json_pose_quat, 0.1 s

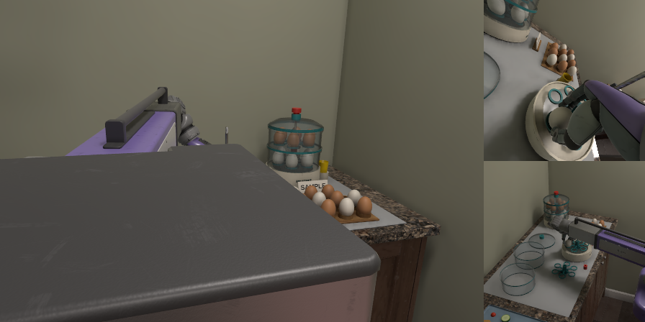R 632 -253 100, -1 -1 -100, -43 -90 1, 36, tips 15 18 122, 23 69 123, 6 69 123, -8 30 66, -17 31 59. Base. Camera -322 -40 440, 92 -29 -27, -29 -96 3
{"arm": {"position": [0.632, -0.253, 0.100], "rotation": [0.003, 0.976, -0.219, -0.002], "gripper": 0.036, "thumb": [0.015, 0.018, 0.122], "index": [0.023, 0.069, 0.123], "middle": [0.006, 0.069, 0.123], "ring": [-0.008, 0.030, 0.066], "little": [-0.017, 0.031, 0.059]}, "base": [0.000, 0.000, 0.000]}

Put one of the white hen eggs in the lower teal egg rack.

{"arm": {"position": [0.632, -0.253, 0.099], "gripper": 0.021, "thumb": [0.015, 0.024, 0.121], "index": [0.023, 0.066, 0.123], "middle": [0.006, 0.067, 0.122], "ring": [-0.009, 0.030, 0.065], "little": [-0.017, 0.031, 0.060]}}
